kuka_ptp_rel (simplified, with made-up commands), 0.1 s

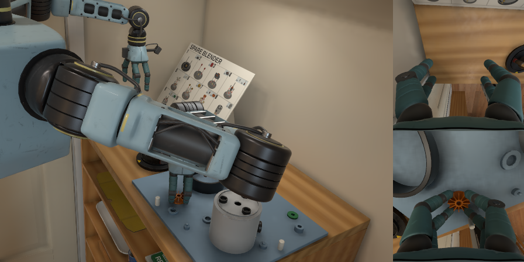R joints 66 59 -88 124 -111 82 23, 369 -193 26, 0 0 -100, -72 -69 0, 17, tips 19 -16 131, 19 17 131, -19 17 131, -19 -16 131. L joints 105 33 -112 68 -73 82 -77, 584 233 160, 0 0 -100, -31 -95 1, 91, tips 18 53 131, 19 -54 131, -19 -53 131, -19 53 131. Torso joints 758. Base. Camera -208 -672 577, 71 55 -44, 65 -75 10

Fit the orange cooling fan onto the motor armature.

R: PTP_REL {A1 0.61, A2 0.10, A3 0.12, A4 0.36, A5 0.61, A6 0.42, A7 0.12}
R: GRIP(1.9)
L: GRIP(90.9)
